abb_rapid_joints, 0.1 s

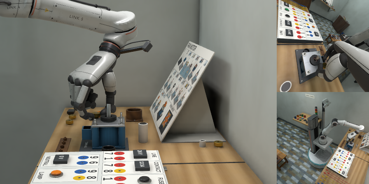R joints -28 24 80 -70 143 101, 507 163 78, 0 0 -100, -64 -77 0, 7, tips 33 46 154, 25 88 157, 9 62 105, -14 57 94, -30 55 84. Torso joints 302. Base. Camera 673 -1044 390, -4 98 -19, 100 4 0
MoveAbsJ [-28.5,23.6,80.4,-70.2,142.9,101.2], vmax, fine, tool0;
g_MoveTo 7.2;
Set_thumb [33.1,46.5,153.9];
Set_index [24.9,88.1,156.6];
Set_middle [9.0,61.9,104.9];
Set_ring [-13.9,57.1,94.2];
Set_little [-30.3,55.4,84.3];
Set_torso [302.4];
Set_base [0.0,0.0,0.0];

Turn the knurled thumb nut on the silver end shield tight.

MoveAbsJ [-27.8,24.2,78.0,-72.6,146.0,98.1], vmax, fine, tool0;
g_MoveTo 0.0;
Set_thumb [37.1,53.5,150.9];
Set_index [24.6,87.0,156.2];
Set_middle [8.9,62.0,105.1];
Set_ring [-13.9,57.1,94.3];
Set_little [-29.8,56.0,84.1];
Set_base [-0.2,-0.2,0.1];
